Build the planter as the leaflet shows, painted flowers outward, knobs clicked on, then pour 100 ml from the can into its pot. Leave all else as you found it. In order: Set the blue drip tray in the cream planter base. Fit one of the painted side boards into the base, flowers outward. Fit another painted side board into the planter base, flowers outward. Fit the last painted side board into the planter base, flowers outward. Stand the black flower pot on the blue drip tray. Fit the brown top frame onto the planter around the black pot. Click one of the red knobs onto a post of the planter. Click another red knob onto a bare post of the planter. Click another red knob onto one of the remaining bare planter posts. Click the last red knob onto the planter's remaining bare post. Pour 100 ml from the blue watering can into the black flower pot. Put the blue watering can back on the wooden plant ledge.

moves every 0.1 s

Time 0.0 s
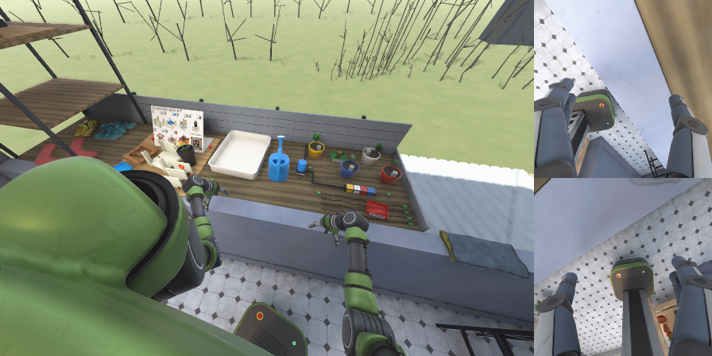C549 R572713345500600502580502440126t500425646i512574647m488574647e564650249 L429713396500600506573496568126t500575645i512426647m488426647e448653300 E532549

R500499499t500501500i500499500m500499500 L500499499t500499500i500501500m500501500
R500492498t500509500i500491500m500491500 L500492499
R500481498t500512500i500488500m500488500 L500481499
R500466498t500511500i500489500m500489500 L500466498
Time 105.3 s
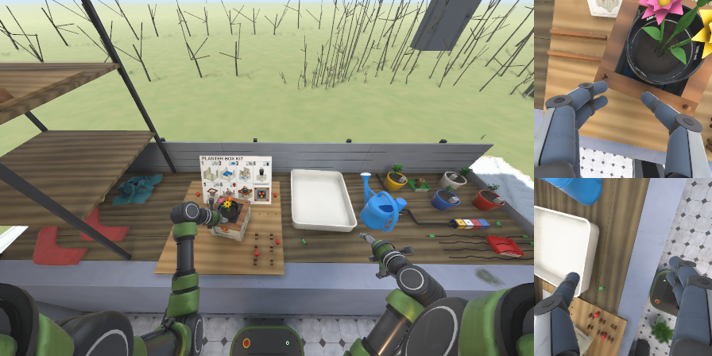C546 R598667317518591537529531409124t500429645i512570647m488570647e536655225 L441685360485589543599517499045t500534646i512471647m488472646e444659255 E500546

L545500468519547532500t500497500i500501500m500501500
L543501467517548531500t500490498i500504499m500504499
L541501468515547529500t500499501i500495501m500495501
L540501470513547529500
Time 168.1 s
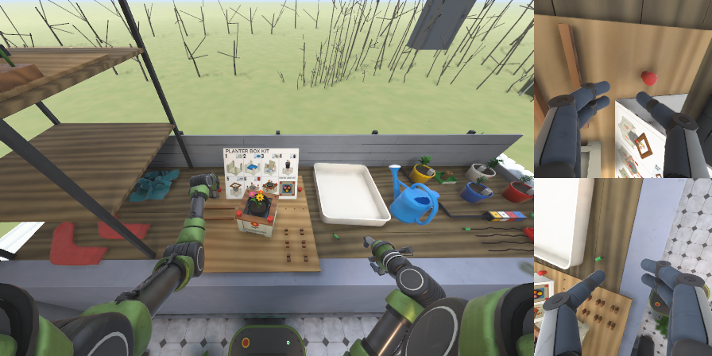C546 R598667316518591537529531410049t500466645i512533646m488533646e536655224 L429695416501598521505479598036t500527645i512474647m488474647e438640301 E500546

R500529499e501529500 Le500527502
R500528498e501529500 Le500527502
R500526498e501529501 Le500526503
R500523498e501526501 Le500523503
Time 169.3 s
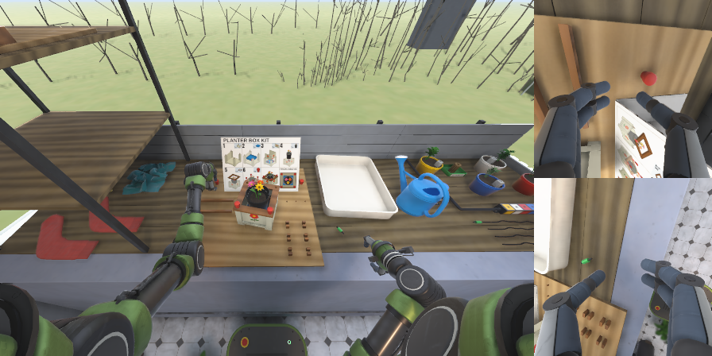C546 R598667316518591537529531410049t500466645i512533646m488533646e536655224 L429678416501598521505479598036t500527645i512474647m488474647e438639302 E500546

L499498507
L498497517
L496496530
L495496538499500500500
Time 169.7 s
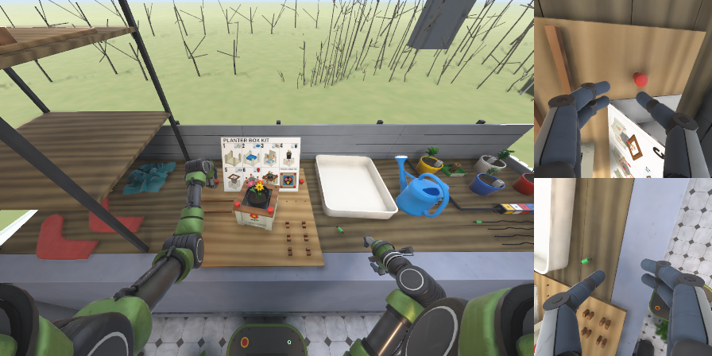C546 R598667316518591537529531410049t500466645i512533646m488533646e536655224 L428678422501598521505479598036t500527645i512474647m488474647e438636306 E500546

L495499535
L497502527
L498503515
hold
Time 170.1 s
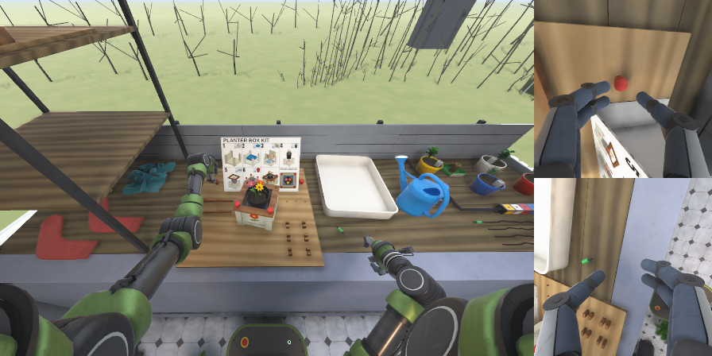C546 R598667316518591537529531410049t500466645i512533646m488533646e536655224 L427679430501598520505480598036t500527645i512474647m488474647e436625315 E500546

hold
hold
hold
hold
L500510499
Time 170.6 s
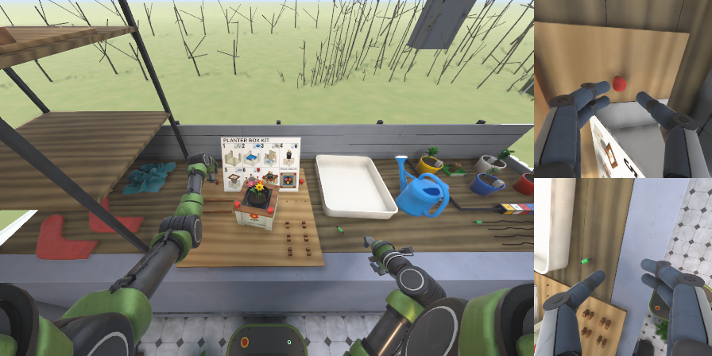C546 R598667316518591537529531410049t500466645i512533646m488533646e536655224 L427679430501598520505480598036t500527645i512474647m488474647e436625316 E500546

L500520499
L500528499
L500528499501501501500
L500520499
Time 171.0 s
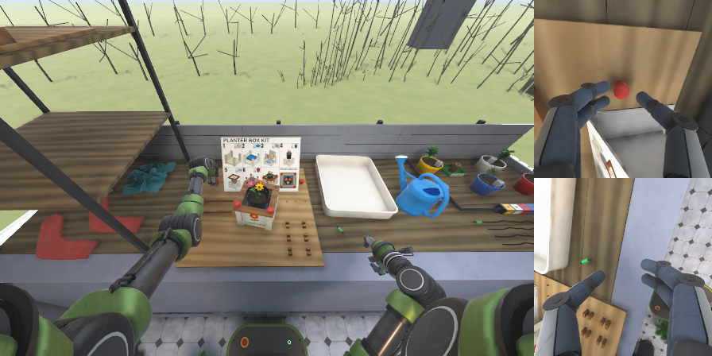C546 R598667316518591537529531410049t500466645i512533646m488533646e536655224 L427686430501598520505480598036t500527645i512474647m488474647e436623317 E500546

hold
hold
hold
hold
Lt500496500i500505500m500504500
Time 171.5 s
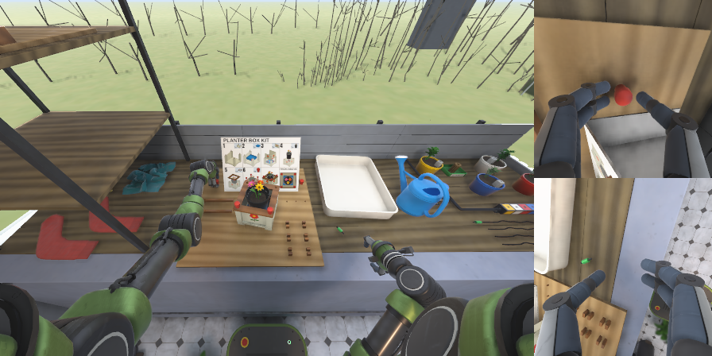C546 R598667316518591537529531410049t500466645i512533646m488533646e536655224 L427689431501598521506479598036t500527645i512474647m488474647e436623317 E500546

Lt500495500m500505500
Li500506500m500505500
Lt500495500i500506500m500505500
Lt500495500i500506500m500505500
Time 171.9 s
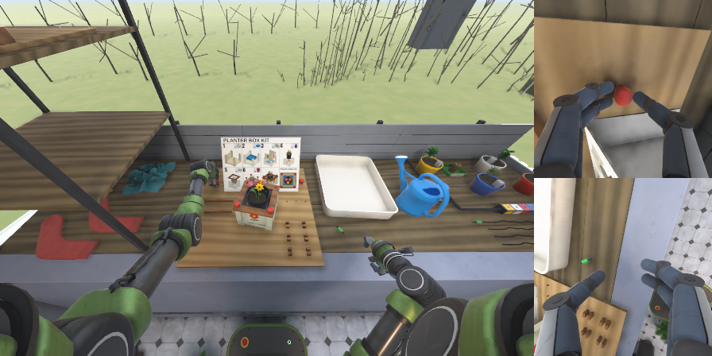C546 R598667316518591537529531410049t500466645i512533646m488533646e536655224 L427689430501598521506479598025t500522645i512480647m488479647e436623317 E500546

Li500506500m500505500
Lt500495500i500506500m500505500
Lt500501500i500501500m500505500
Lt500495498i500504498m500504498
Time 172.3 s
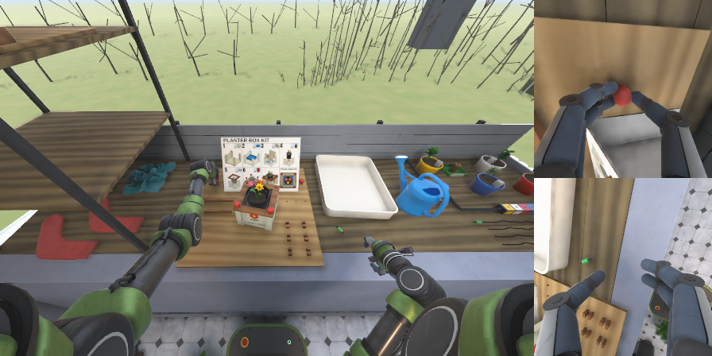C546 R598667316518591537529531410049t500466645i512533646m488533646e536655224 L427689431501598521506479598019t500519646i512484647m488483647e436623317 E500546

Lt500485494i500512495m500511496
Lt500476489i500518492m500516493
Lt500482493i500514495m500513495
Li500514494
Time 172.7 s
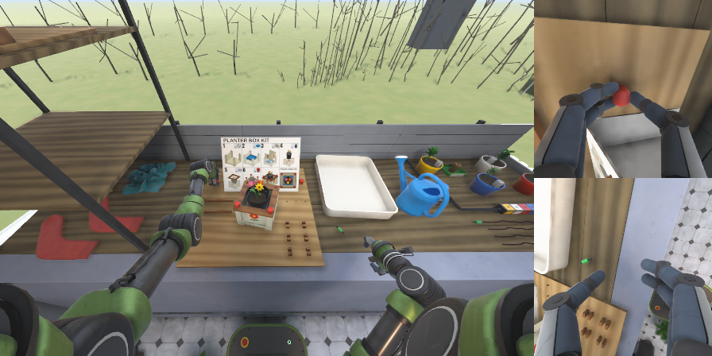C546 R598667316518591537529531410049t500466645i512533646m488533646e536655224 L427689431501598521506479598014t500516644i512486646m488484646e436623317 E500546

Lt500483493i500515494m500515494
hold
Lt500482492m500516493
Lt500481492i500517493m500517493
Lt500480490i500518492m500518492
Lt500479490
L501498498i500519492m500519492
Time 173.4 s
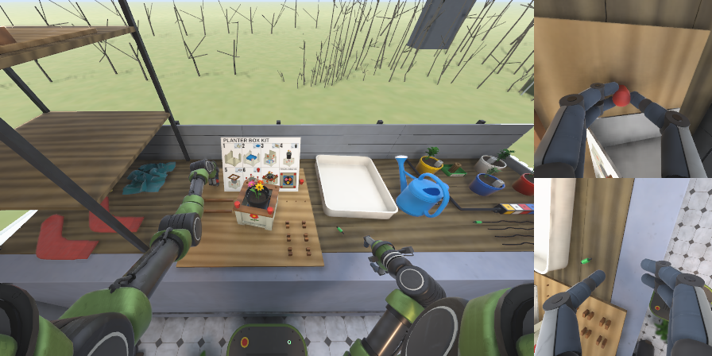C546 R598667316518591537529531410049t500466645i512533646m488533646e536655224 L427689431501598521506479598014t500516644i512486646m488484646e436623317 E500546

L503488496501500500500t500479490m500520491
L506477491503501500500
L514469479507503500500
L523469464510505500500
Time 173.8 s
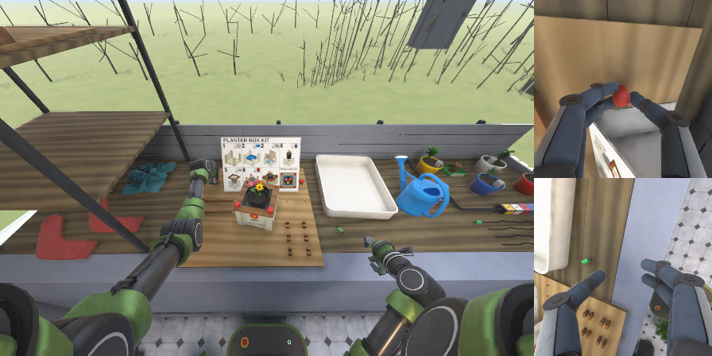C546 R598667316518591537529531409049t500466645i512533646m488533646e536655224 L428684429501597523507477597014t500516644i512486646m488484646e437628312 E500546

L535468453511508500500
L545466447510511500500
L554461447506514500500
L559458450503517501500
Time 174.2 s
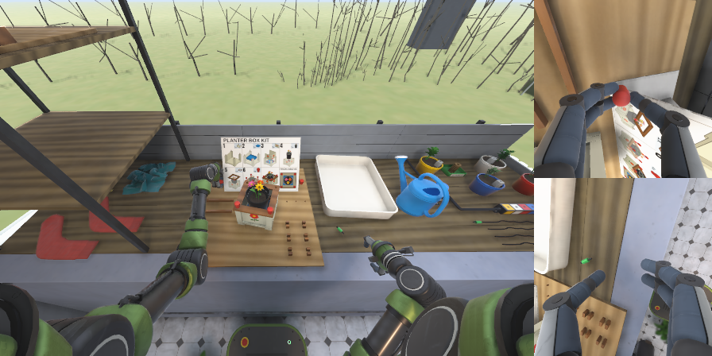C546 R598667316518591537529531410049t500466645i512533646m488533646e536655224 L440674415503594533516466593013t500516644i512486646m488484646e442644295 E500546

L563455455500519501500
L565453460497521501500
L565452470494522502500
L564451482491523503500
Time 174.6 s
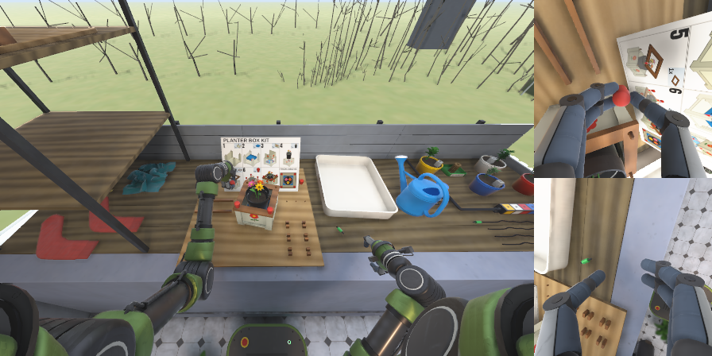C546 R598667317518591537529531409049t500466645i512533646m488533646e536655224 L460660402509595531535468588013t500516644i512486646m488484646e447647290 E500546

L555459494490521503500
L542474502491516502500
L526489505492511501500
L514496503
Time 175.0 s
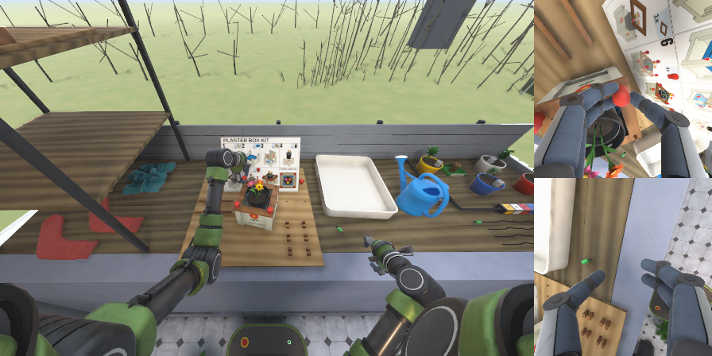C546 R598667316518591537529531410049t500466645i512533646m488533646e536655224 L473651401510597521551477582013t500516644i512486646m488484646e451641300 E500546

L505498501
hold
hold
hold
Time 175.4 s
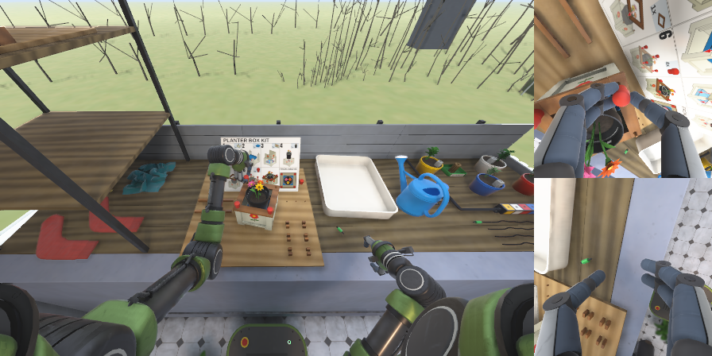C546 R598667316518591537529531410049t500466645i512533646m488533646e536655224 L476650402511598517555479581013t500516644i512486646m488484646e452639301 E500546

hold
L500501500497500502500
L500501501494500503500
L501502501492500504500
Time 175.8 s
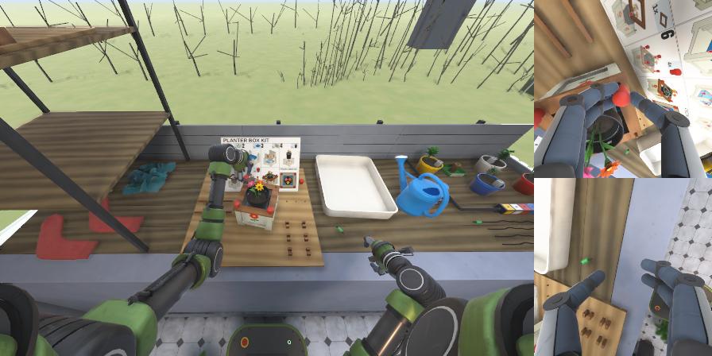C546 R598667316518591537529531410049t500466645i512533646m488533646e536655224 L476651402510598515555482582013t500516644i512486646m488484646e452638302 E500546

L501501502491500504500
L501502501491500504500
L501501501491499504500t500479491i500520491m500521490
L500501500
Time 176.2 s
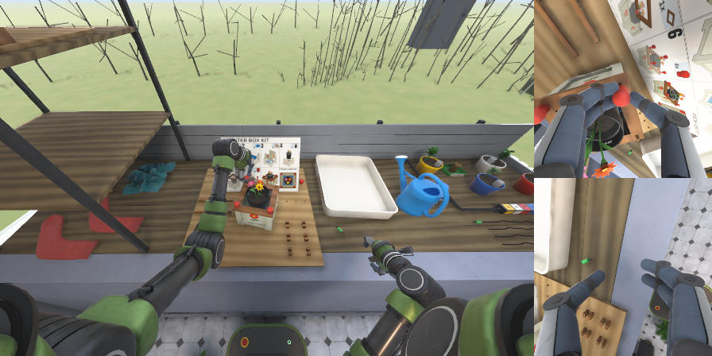C546 R598667316518591537529531410049t500466645i512533646m488533646e536655224 L476651402506600505555492583013t500516644i512486646m488485646e453634307 E500546

hold
hold
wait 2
L499501499
L499504499
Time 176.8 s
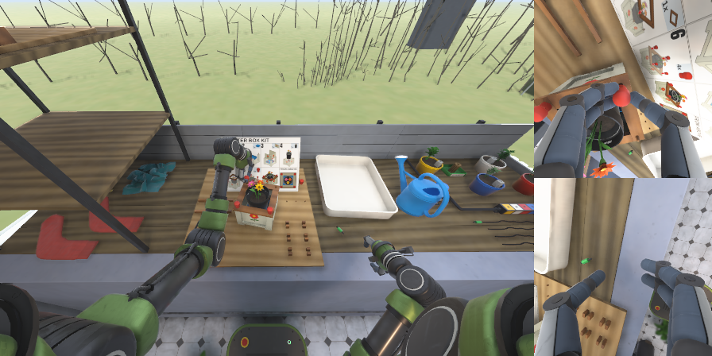C546 R598667316518591537529531410049t500466645i512533646m488533646e536655224 L476652402504600502555496584013t500516644i512486646m488485646e454633308 E500546

L499506498501501499500
L500507498
L500505498
L500503499500500500500
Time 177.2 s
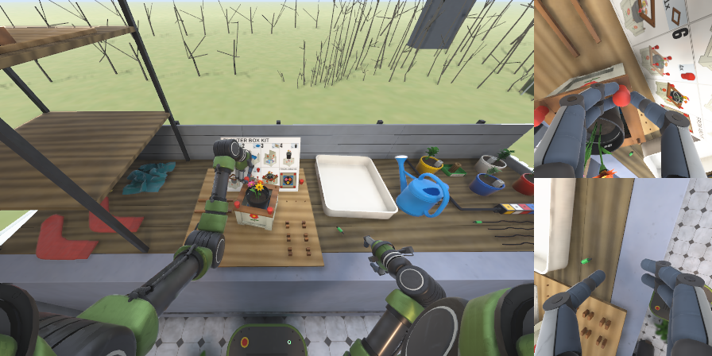C546 R598667316518591537529531410049t500466645i512533646m488533646e536655224 L476654402505600503555495583013t500516644i512486646m488485646e453634307 E500546

hold
hold
L500499499
hold
Lt500484494i500515494m500516493
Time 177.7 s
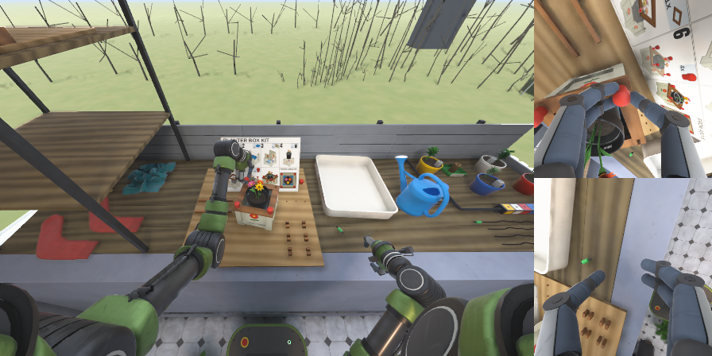C546 R598667316518591537529531410049t500466645i512533646m488533646e536655224 L476654402505600503555495583013t500516644i512486646m488485646e454634307 E500546

L500500499t500495498i500505498m500506498
L500502499t500501500i500499500m500499500
Lt500502500i500498500m500498500
L500500499t500503500i500497500m500497500
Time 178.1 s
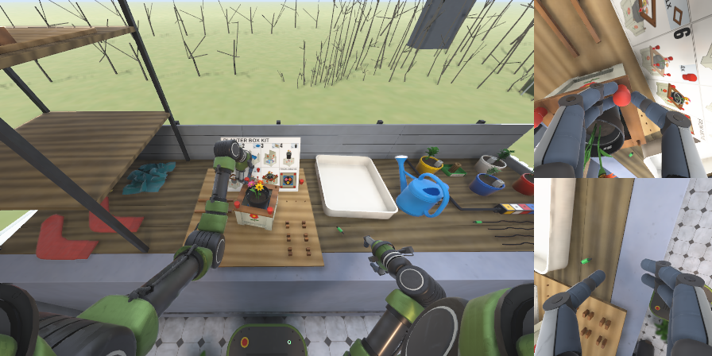C546 R598667316518591537529531410049t500466645i512533646m488533646e536655224 L476655402505600503555495583017t500518644i512485646m488483646e454634307 E500546

L500493499t500503500i500496500m500496500
L500486499500500501500t500505500i500493500m500494500
L500482499499500503500t500503501m500496500
L501483499497500505500t500502501i500496500
